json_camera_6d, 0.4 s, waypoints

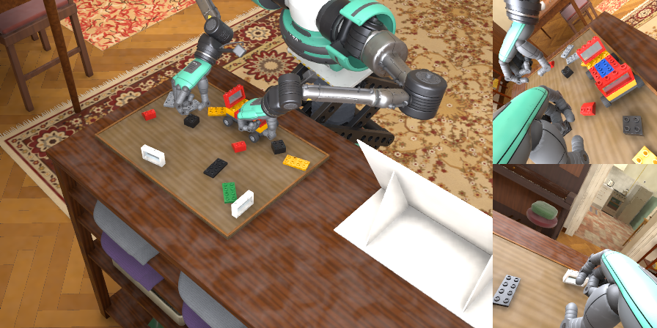R -138 -130 1601, -1 89 46, -73 30 -61, 17, tips 17 24 107, 17 68 108, 6 44 74, -10 40 66, -21 39 60. L 33 -76 1556, 3 71 71, 75 46 -49, 12, tips 17 -28 107, 18 -65 108, 7 -44 75, -10 -40 66, -22 -39 59. Base. Camera 1969, -1 -71 -70
{"right": {"position": [-0.138, -0.130, 1.601], "rotation": [0.683, 0.339, -0.647, -0.730, 0.305, -0.611], "gripper": 0.017, "thumb": [0.017, 0.024, 0.107], "index": [0.017, 0.068, 0.108], "middle": [0.006, 0.044, 0.074], "ring": [-0.010, 0.040, 0.066], "little": [-0.021, 0.039, 0.060]}, "left": {"position": [0.033, -0.076, 1.556], "rotation": [0.666, -0.540, 0.515, 0.746, 0.456, -0.486], "gripper": 0.012, "thumb": [0.017, -0.028, 0.107], "index": [0.018, -0.065, 0.108], "middle": [0.007, -0.044, 0.075], "ring": [-0.010, -0.040, 0.066], "little": [-0.022, -0.039, 0.059]}, "base": [0.000, 0.000, 0.000]}

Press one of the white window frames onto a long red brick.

{"right": {"position": [-0.215, -0.077, 1.592], "rotation": [0.809, 0.377, -0.450, -0.587, 0.517, -0.623], "gripper": 0.013, "thumb": [0.017, 0.027, 0.106], "index": [0.017, 0.066, 0.108], "middle": [0.005, 0.044, 0.074], "ring": [-0.010, 0.040, 0.067], "little": [-0.021, 0.039, 0.059]}, "left": {"position": [0.001, 0.023, 1.493], "rotation": [0.660, -0.530, 0.533, 0.751, 0.455, -0.478], "gripper": 0.012, "thumb": [0.017, -0.028, 0.107], "index": [0.018, -0.065, 0.108], "middle": [0.007, -0.044, 0.075], "ring": [-0.010, -0.041, 0.066], "little": [-0.021, -0.039, 0.059]}, "base": [0.000, 0.000, 0.000]}
